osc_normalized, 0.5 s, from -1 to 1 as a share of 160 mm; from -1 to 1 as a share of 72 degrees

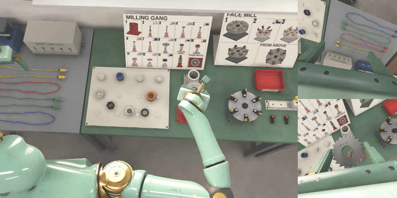R 398 -541 301, 58 -22 -78, -36 -93 -1, 78. L 481 156 415, 0 0 -100, 0 100 0, 110. Base. Camera 11 -350 1301, 34 0 -94, -5 -100 -1

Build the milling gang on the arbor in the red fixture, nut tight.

[-0.064, -0.041, -0.011, -0.006, -0.002, 0.006, -0.24, 0.000, 0.000, 0.000, 0.000, 0.000, 0.000, -1.00, 0.000, 0.000, 0.000]
